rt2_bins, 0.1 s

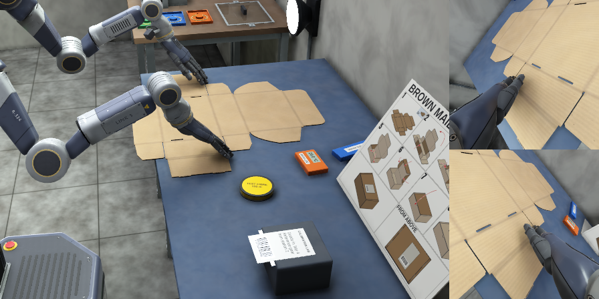R 567 -191 832, -19 -9 -98, 90 38 -21, 29, tips 55 104 75, 26 143 97, 4 153 102, -17 145 98, -39 121 88. L 544 277 835, -23 7 -97, -93 28 24, 29, tips 55 -104 75, 26 -143 97, 4 -153 102, -17 -145 97, -39 -121 87. Base. Camera 506 -1357 1638, 11 83 -55, 99 -12 0

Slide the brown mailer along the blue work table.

0 116 127 128 128 130 127 178 128 128 128 128 128 128 129 129 127 128 128 128 128 128 128 117 127 128 128 128 127 180 128 128 128 128 128 128 128 128 128 128 128 128 128 128 128 128 128 128
